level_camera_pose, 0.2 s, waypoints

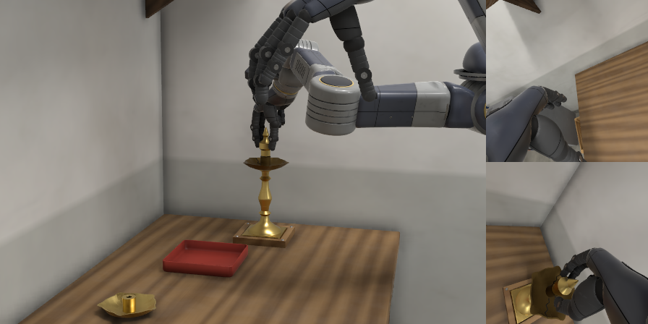R 56 297 1671, 0 100 -1, -46 1 89, 33, tips 15 23 125, 24 72 126, 6 71 125, -9 40 61, -22 39 55. L 77 83 784, 0 100 0, 100 0 7, 96, tips 15 12 123, 21 -106 124, 4 -106 125, -13 -107 122, -28 -104 102. Base. Camera 528, 0 20 98, 100 -1 0
R514574668500600499454501589033t500500500i500500500m500500500r500500500l500500500 L519521446500600500600500507096t500500500i500500500m500500500r500500500l500500500 B500500500

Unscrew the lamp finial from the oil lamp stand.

R514574668500600500493500600028t500504500i500495500m500497500r499501505l501500504
